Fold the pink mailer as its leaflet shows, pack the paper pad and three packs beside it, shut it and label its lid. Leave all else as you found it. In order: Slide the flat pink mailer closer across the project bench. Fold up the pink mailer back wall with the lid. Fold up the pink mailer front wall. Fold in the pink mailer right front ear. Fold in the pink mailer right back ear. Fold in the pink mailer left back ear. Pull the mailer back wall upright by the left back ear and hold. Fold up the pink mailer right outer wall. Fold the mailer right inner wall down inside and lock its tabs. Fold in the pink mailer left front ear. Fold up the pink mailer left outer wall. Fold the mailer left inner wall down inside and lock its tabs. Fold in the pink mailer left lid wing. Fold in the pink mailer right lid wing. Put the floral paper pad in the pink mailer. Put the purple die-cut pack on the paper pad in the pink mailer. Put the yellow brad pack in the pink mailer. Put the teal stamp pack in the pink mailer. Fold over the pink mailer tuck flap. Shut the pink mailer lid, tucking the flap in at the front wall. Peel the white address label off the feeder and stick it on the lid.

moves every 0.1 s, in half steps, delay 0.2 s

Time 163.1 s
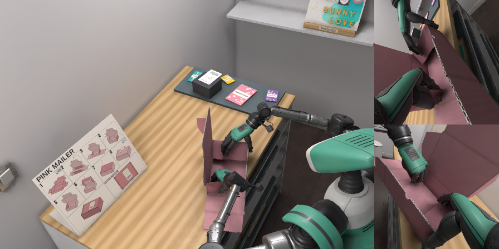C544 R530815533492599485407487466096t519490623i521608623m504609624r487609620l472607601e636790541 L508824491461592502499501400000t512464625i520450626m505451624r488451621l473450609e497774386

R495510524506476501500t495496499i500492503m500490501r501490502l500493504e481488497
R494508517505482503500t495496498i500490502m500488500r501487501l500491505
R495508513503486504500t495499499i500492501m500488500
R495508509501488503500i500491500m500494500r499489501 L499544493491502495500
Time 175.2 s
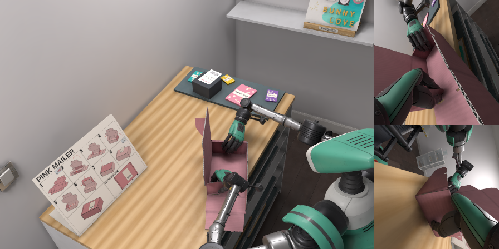C544 R521823542445581478504476403008t513532624i520554624m504555624r487555621l473558609e602780523 L508824490461592502498501400000t513463624i520449626m505450624r488451621l473450609e497774386

R495536506499500506500
Re504516500
hold
hold
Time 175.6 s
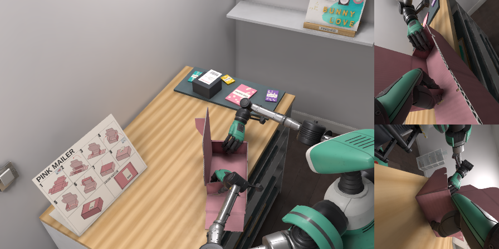C544 R521823542446581478504476403008t513532624i520554625m504555624r487555621l473558609e602780523 L508824490461592502498501400000t513463624i520449626m505450624r488451621l473450609e497774386

hold
R492526503501500503500e512524511 L496530498495500497500
R491516500500500500500e530534520 L493518501498500499500
R499514497498504504500e560558541 L495516502500504500500
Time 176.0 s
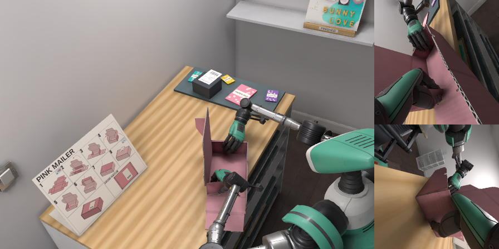C544 R521823542447582478503476403009t513531624i520554624m504555624r487555621l473558609e602780524 L508824490461592502498501400000t513463624i520449626m505450624r488451621l473450609e497774386

R510514489500508504500t502506499i500498500m500499501e584574547 L496516498498506499500
R522514484500512504500e588572538 L497516496496508498500
R535514480500518504500m500499500 L500516496498512499500
R545516473501522503500 L503516495498516499500
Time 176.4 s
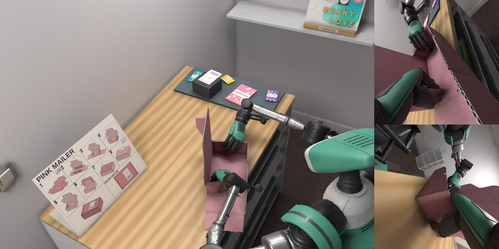C544 R523823541447582480499476403009t513531624i520553625m504555625r487555621l473558609e616791532 L508824491461592504496502400000t513464625i521450626m505451624r488451621l473450609e498774384

R549516469501524503500 L504516496498518499500
R550516467501526503500 L504516496498518499500
R549516464499526502500 L506516496496518498500
R548516464498524504500 L506516496496516498500
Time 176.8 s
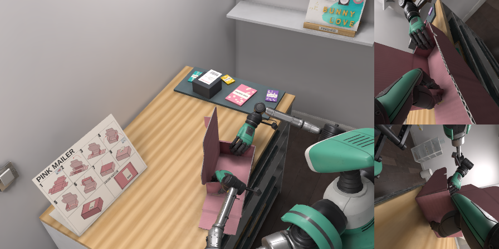C544 R532823538444582490482477404008t514531624i520553625m504554625r487555621l473557609e638802537 L509824490461592509485503401000t513464625i521450626m505451624r488451621l473450609e498774380

R541516467501520503500 L505516498498514499500
R532516472501516503500 L504516500497512501500
R517516480 L503516499497508501500
R505516487501502503500
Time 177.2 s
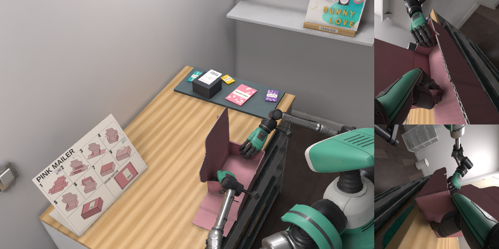C544 R542823533443582501465476409008t513530624i520553625m504554625r487555621l473557609e654806537 L510824489462592513473503404000t512464624i521450625m504450624r488451621l473450609e499774379

hold
L498516499496500498500t506480493m500503498r500501500l500501499
hold
hold
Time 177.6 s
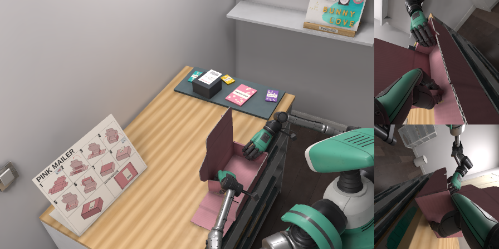C544 R543823532443582501464476410009t513530624i520553625m504554625r487555621l473557609e655806537 L510824490462592514472503404000t512464624i521450625m504450624r488451621l473450609e499774379

R496508496500500500500 L498514499
R493498496t502505499 L498510499t504485495i499506497m500502499
R492494494504502500500t501502500 L496508498497494501500t501495499i500502500m500501500
R494494490511504501500t499500500i500501500r500501500l500501500 L496502500498490504500t500501500i500499500m500499500r500499500
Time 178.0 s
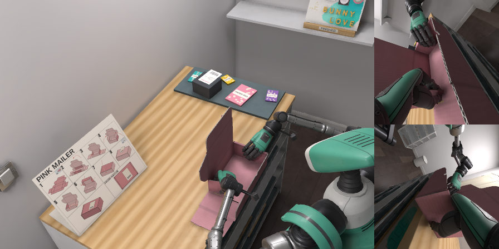C544 R543823532444583500463476410009t513530624i520553625m504554625r487555621l473557609e655806537 L510824490463592513472502404000t512464625i521450625m504450624r488451621l473451608e499774379

R496492489513506502500t498499500i500502500m500502500r500502500l500502500 L495498502498488504500t500501500i500498501m500498500r500498500l500498500
R500490491511506501500t499499499i500503500m500503500r500503500l500503500 L495496502498486504500t501501500i500496501m500497500r500497500l500497500
R505484494509506496500t499498499i500503500m500503500r500503500l500503500e506478510 L496488500t501501499m500497500r500497500l500497500
R512474495508508488500t500495499i500508500m500508500r500507500l500507500 L497482496t501504499i500489501m500494500r500493500l500494500
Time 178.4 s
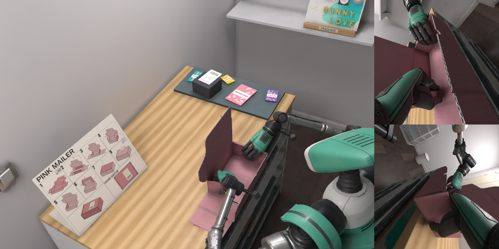C544 R542821531444582508460482410012t513528625i520554625m504555624r487556621l473559609e656804538 L509823489460591509479501402002t512467625i521451625m504449624r488450621l473450608e498774381

R519456494505508478500t501491500i500515500m500514500r500510500l500509500 L499470488498510499500t502509499i500484501m500488501r500490500l500487501
R523440494502508470500t501487501i500519501m500518501r500513500l499515500 L502460483497522496500t502513500i500481500m500485501r500486500l499483501
R520432492497508465500t501484501i500520501m500517501r500515501l500516500 L502454483497528492500i500486499m500487501
R517434493495508466500i500514500m500514500r500517500l500515500 L500452482496526489500t501505500r500489500l500490500
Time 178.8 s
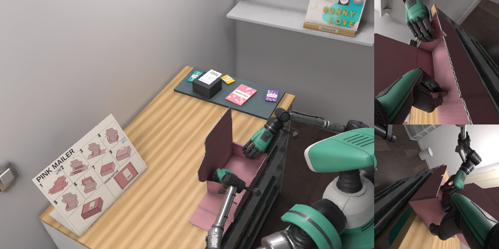C544 R545813530454588515454491412031t514521624i520566625m504567625r487565621l473568610e654796541 L509818488460591509476500403020t514474624i521439626m504439624r488441621l473439609e499772378

R521446504492512471500t501495500 L503448486493520483500t500499500m500496500
R529464514489518477500t501500500l500505499 L506446488490514475500
R537480525486524479500 L517450488486510470500t500498500m500499500e495484513
R543488531487528482500i501501500l500501500 L530458486483506471500e495484520
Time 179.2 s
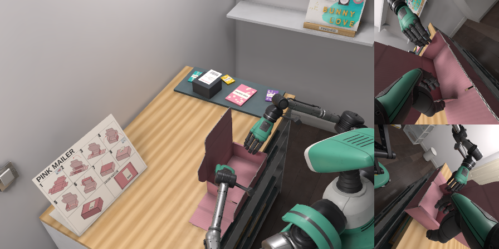C544 R550801530477596514446499416061t515508625i520583625m504584625r487584622l473585610e648788543 L510807485472595512460500408037t515480624i521428625m504429625r488428621l473426609e500770375

R545492532488530485500 L539466481481504470500e495484518
R545492532487530487500 L541474481480502472500e495488518
R545492532485530486500 L526486488488500483500
R541494530488528485500
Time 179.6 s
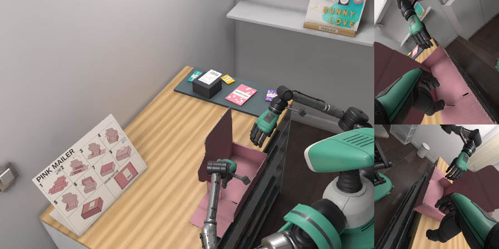C544 R560798536492599507429499430060t515509625i521584625m504584625r487584621l473587609e655785544 L517798481494600501455498411036t515478624i521428625m504428625r488427621l473426609e499766379

R526496520494518490500 L500500500498500499500
R508498506497506496500
hold
hold
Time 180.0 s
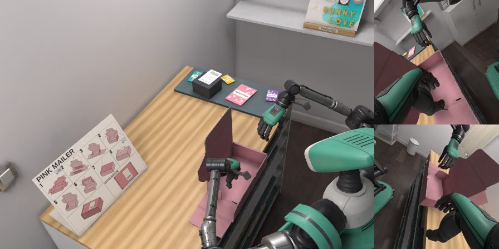C544 R568797541500600500418500442060t515509625i521584625m504584625r487584621l473587609e659784544 L520797480499600497455496411036t515478624i521428625m504428625r488427621l473426609e499766379

R500500500
hold
R503500499 L503500499
R505500498 L504500497
hold
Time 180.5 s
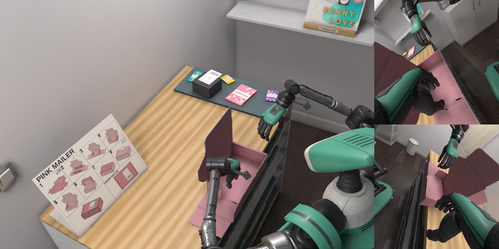C544 R567797541500600500419500442060t515509625i521584625m504584625r487584621l473587609e659784544 L520797480499600497455496411036t515478624i521428625m504428625r488427621l473426609e499766379

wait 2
R500500500
Lt500508501i501489500m500495500r500499500
Lt500527500i501469496m500478499r500488501l499495500
Lt500544491i500458490m500460493r499470498l498480496
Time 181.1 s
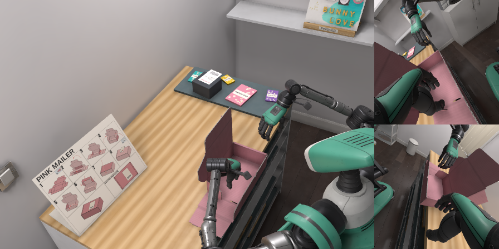C544 R568797541500600500419500442060t515509625i521584625m504584625r487584621l473587609e660784544 L520797479499600497455496411036t515479624i521427625m504428625r488427621l473426609e499766379

Lt499545484i500458483m500455487r500454488l497467489
Lt498530484m500465485r500457483l497460478
Lt500515488i500486491l499474483
Lr500489493l501489490
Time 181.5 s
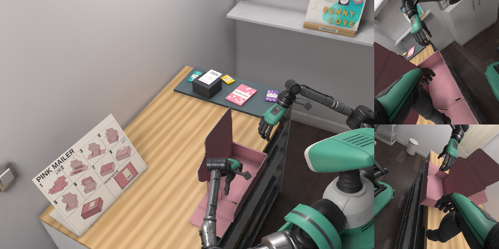C544 R568797541500600500419500442060t515509625i521584625m504584625r487584621l473587609e660784544 L520797479499600497455496411096t514527615i521378613m504382616r487387615l470398602e499766379

Lm500498498l500494493
B500500501
B498499508
Ll500499499 B496497521
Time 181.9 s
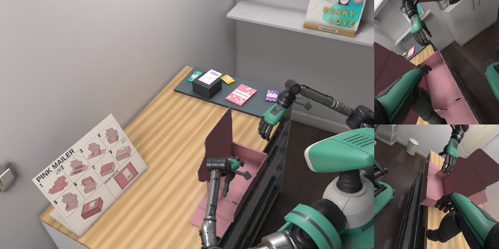C544 R568797541500600500419500442060t515509625i521584625m504584625r487584621l473587609e660784544 L520797479499600497455496411096t515536606i521370607m504370608r487369605l469377585e499766379

B493495536
B491493549
B489491559
B488490566
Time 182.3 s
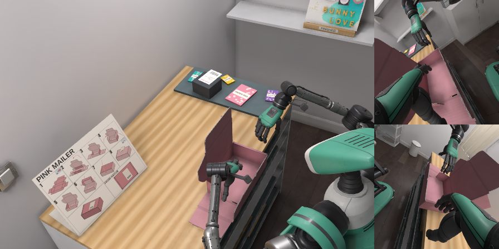C544 R561797536500600500423500436060t515509625i521584625m504584625r487584621l473587609e651784546 L518797471499600496462496407096t515536606i521370607m504370608r487369605l469375583e507766366

B487490571
B486489573
B486489572
R502498501 B487490568
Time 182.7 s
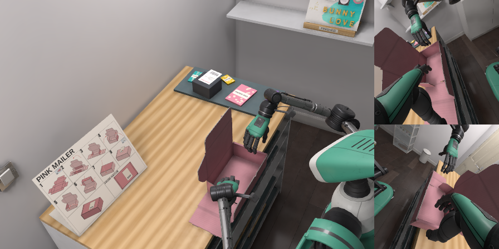C544 R546797520501600500438500422060t515509625i521584625m504584625r487584621l473587609e631784548 L518797447500600496482496402096t515536606i521370607m504370608r487369605l469375583e529766342

B489491561
B491493551
B493495539
B495497525
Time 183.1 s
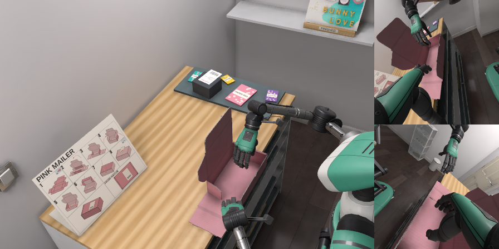C544 R536797502501600500455500411060t515509625i521584625m504584625r487584621l473587609e614784547 L522797425500600497502497400096t515536606i521370607m504370608r487369605l469375583e552766325

B498498511
hold
hold
hold
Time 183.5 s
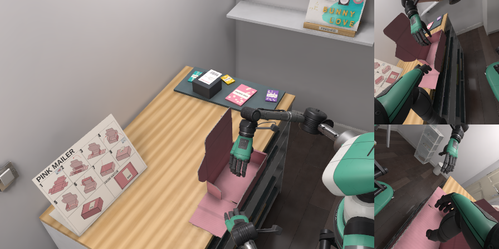C544 R533797496501600500460500408060t515509625i521584625m504584625r487584621l473587609e610784546 L524797418501600497508497400096t515536606i521370607m504370608r487369605l469375583e558766321

hold
L503498499
hold
hold
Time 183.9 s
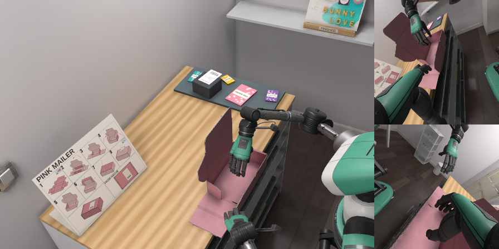C544 R533797496501600500460500408060t515509625i521584625m504584625r487584621l473587609e610784546 L524797418501600497508496400096t515536606i521370607m504370608r487369605l469375583e558766322

hold
R499504542500516500500t500495499i500506500m500505500r500506500l500503500 L498514508497514501500
R496510583502530501500t500491499i500509500m500509500r500509500l500506499 L498528517497528501500
R497520595503534499500t500492500r500508500l500505498 L501536525496532500500
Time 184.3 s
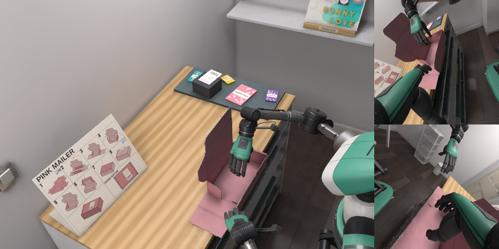C544 R533797499501600500456500410063t515508625i521586625m504586625r487586621l473588609e612784547 L524798419500600496504496400096t515536606i521370607m504370608r487369605l469375583e557766323

R496530583503530499500l500504498 L503538524496530500500
R495554554500520500500 L512546517495526502500
R497578528500510500500 L521556513495522502500
R497588510 L529562510496518503500
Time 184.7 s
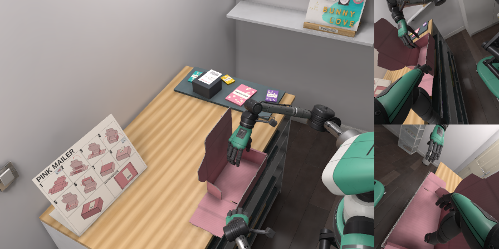C544 R532805516501600501438501422078t515500624i521593625m504593625r487594621l473591609e621785550 L525807423499600492482492402096t515536606i521370607m504370608r487369605l469375583e551768328

R496584504e515518501 L533562510497516501500
R495566502 L521540506e498504504
R496544500 L508514502
R500530500
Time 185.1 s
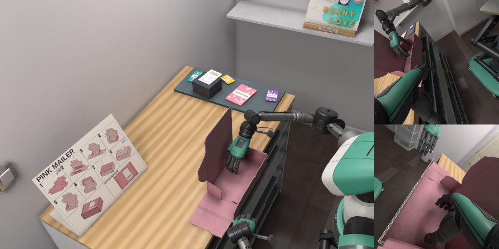C544 R531822518501600501437502422078t515500625i521593625m504593625r487594621l473591608e625790550 L530819425497599490471490405096t515536606i521370607m504370608r487369605l469375583e550771329

R504526502
R504524504 L500500500
R503524504m500500502
hold
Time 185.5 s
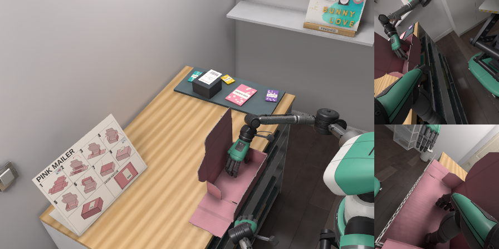C544 R531825518499600501437500422079t515500624i521594625m504593624r487594621l473591608e625790550 L531819425497600491471490405096t515536606i521370607m504370608r487369605l469375583e550771329

Ri500499501
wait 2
L495498502
Rt500501500 L494498504
Ri499499500
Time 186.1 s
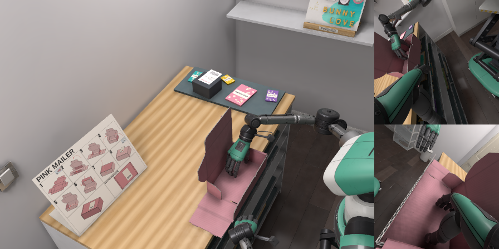C544 R531825518499600500437500422078t515500624i521593626m504593625r487594621l473591608e626790550 L531819425497600491471490405096t515536606i521370607m504370608r487369605l469375583e550771329

hold
hold
R503530504 L487512534498506499500
R501534503m500500502 L474520565498510499500
L446520571500510500500
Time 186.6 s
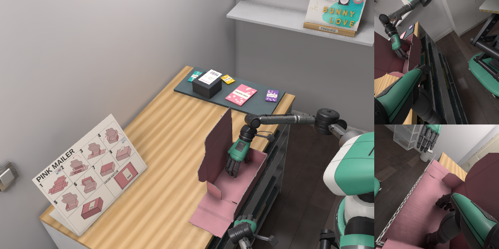C544 R531825518499600500437499422079t515500624i521593626m504593625r487594621l473591608e626790550 L530819426497600491471490405096t515536606i521370607m504370608r487369605l469375583e548771332

R502536505m500501502 L420512565500508500500
L423506573500510500500e458500587
Ri500500499 L443500586501512503500
L475500593501516503500
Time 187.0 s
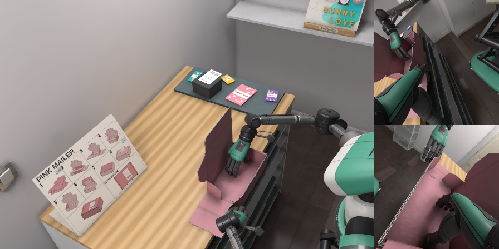C544 R531825518498600500437499422079t515499624i521593626m504593625r487594621l473591608e626791550 L518823440497599490463490407096t515536606i521370607m504370608r487369605l469375584e538773350

Rt501503500m500502502 L503500591500518500500
Ri500501500 L521504582500516500500
Rt500503501 L527504570499512502500e493496557
L517504542499508502500i501497498e498494530
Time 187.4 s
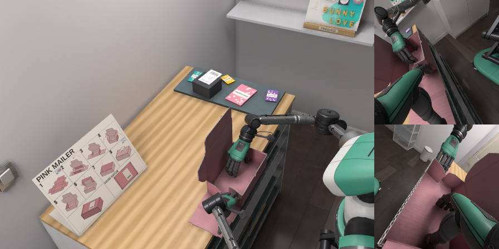C544 R530825518498600500437499422079t515499624i521593625m504593625r487594621l473591608e626791550 L515823458496599491452490413096t515536606i520373609m504370608r487369605l469375583e533774369

Rt500503501 L502502510500502500500e500498504
Rm499502502 L479500467500494500500i501499499e504500466
L461498431500486500500e507498432
Rt500503500 L454494414501482498500e513496421
